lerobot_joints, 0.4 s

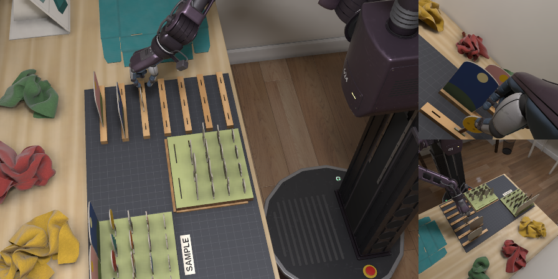R joints 106 42 -124 97 56 -46 75, 600 -181 149, 7 0 -100, 100 -1 7, 7, tips 13 25 105, 13 53 106, 5 37 62, -9 34 55, -18 32 50. Torso joints 656. Base. Camera 571 720 1206, -9 -55 -83, -99 16 0
{"j1.pos": 106.3, "j2.pos": 42.4, "j3.pos": -124.1, "j4.pos": 96.7, "j5.pos": 56.3, "j6.pos": -45.7, "j7.pos": 74.6, "grip.pos": 8, "thumb_x.pos": 12.6, "thumb_y.pos": 25.5, "thumb_z.pos": 104.7, "index_x.pos": 12.9, "index_y.pos": 53.1, "index_z.pos": 105.6, "middle_x.pos": 4.8, "middle_y.pos": 36.6, "middle_z.pos": 62.3, "ring_x.pos": -8.6, "ring_y.pos": 33.6, "ring_z.pos": 55.2, "little_x.pos": -18.1, "little_y.pos": 32.4, "little_z.pos": 50.0, "t1.pos": 656.2, "forward.pos": 0.0, "left.pos": 0.0, "turn_left.pos": 0.0}

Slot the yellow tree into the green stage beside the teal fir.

{"j1.pos": 102.3, "j2.pos": 44.1, "j3.pos": -121.7, "j4.pos": 92.3, "j5.pos": 56.2, "j6.pos": -43.3, "j7.pos": 69.9, "grip.pos": 8, "thumb_x.pos": 12.6, "thumb_y.pos": 24.9, "thumb_z.pos": 104.8, "index_x.pos": 12.8, "index_y.pos": 53.4, "index_z.pos": 105.6, "middle_x.pos": 5.2, "middle_y.pos": 36.3, "middle_z.pos": 62.1, "ring_x.pos": -8.6, "ring_y.pos": 33.8, "ring_z.pos": 54.7, "little_x.pos": -17.3, "little_y.pos": 32.4, "little_z.pos": 49.3, "t1.pos": 656.1, "forward.pos": -0.1, "left.pos": 0.0, "turn_left.pos": 0.0}
